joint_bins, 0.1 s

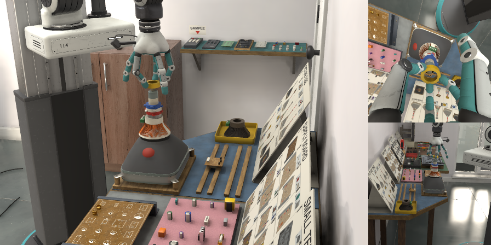R joints -11 18 123 0 39 -87, 481 86 296, 0 0 -100, -14 99 0, 38, tips 0 -25 146, 89 -29 145, 17 23 146, -16 22 146, -89 -29 145. Torso joints 809. Base. Camera 1675 -618 710, -77 52 -37, 57 82 -2

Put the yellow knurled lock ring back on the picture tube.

128 128 128 128 128 128 37 128 128 128 128 128 128 128 128 128 128 128 128 128 128 128 128 128 128 128
